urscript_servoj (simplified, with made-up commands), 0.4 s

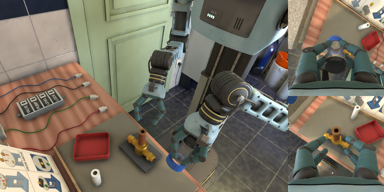R joints -11 -1 -28 117 -1 -65 83, 437 -6 162, 57 36 -73, 53 -85 0, 45, tips 19 -31 131, 19 31 131, -19 31 131, -19 -31 131. L joints 16 31 -26 120 26 -95 151, 481 181 221, 42 -6 -91, 36 -91 23, 15, tips 19 15 131, 19 -17 131, -19 -19 131, -19 17 131. Torso joints 844. Base. Camera 763 298 688, -51 -52 -68, -75 66 7
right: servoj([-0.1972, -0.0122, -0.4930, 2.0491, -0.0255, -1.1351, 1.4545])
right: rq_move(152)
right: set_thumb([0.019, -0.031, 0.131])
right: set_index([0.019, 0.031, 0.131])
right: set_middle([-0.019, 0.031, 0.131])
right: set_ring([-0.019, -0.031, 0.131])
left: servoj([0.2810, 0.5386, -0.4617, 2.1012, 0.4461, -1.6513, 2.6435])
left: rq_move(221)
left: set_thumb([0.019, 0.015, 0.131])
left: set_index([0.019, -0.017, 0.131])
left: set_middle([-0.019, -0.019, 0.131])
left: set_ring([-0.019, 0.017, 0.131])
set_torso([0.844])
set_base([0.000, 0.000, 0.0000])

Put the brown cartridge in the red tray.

right: servoj([-0.1870, -0.0169, -0.4913, 2.0200, -0.0240, -1.1170, 1.4536])
right: rq_move(178)
right: set_thumb([0.019, -0.026, 0.130])
right: set_index([0.019, 0.025, 0.130])
right: set_middle([-0.019, 0.025, 0.130])
right: set_ring([-0.019, -0.025, 0.130])
left: rq_move(255)
left: set_thumb([0.018, 0.006, 0.129])
left: set_index([0.020, -0.004, 0.126])
left: set_middle([-0.018, -0.005, 0.126])
left: set_ring([-0.018, 0.004, 0.127])
set_base([0.000, 0.000, -0.0002])
